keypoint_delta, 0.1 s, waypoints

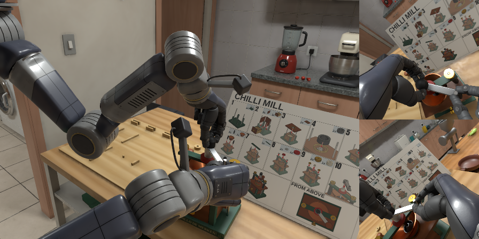R 106 310 471, 9 37 93, 100 0 -9, 0, tips 16 39 124, 16 56 125, 7 45 62, -10 43 56, -22 42 51. L 83 289 547, 0 100 -1, -53 0 -85, 20, tips 13 -29 124, 23 -64 125, 6 -63 124, -10 -40 60, -21 -39 54. Base. Camera 1392, 1 40 92, 100 -3 0

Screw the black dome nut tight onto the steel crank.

R501504503494502499503502498t495517493i504479490m500500500r500500500l500500500 L503500500496501525500501478t504489497i500503499m500504499r500499497l500499498 B501500500
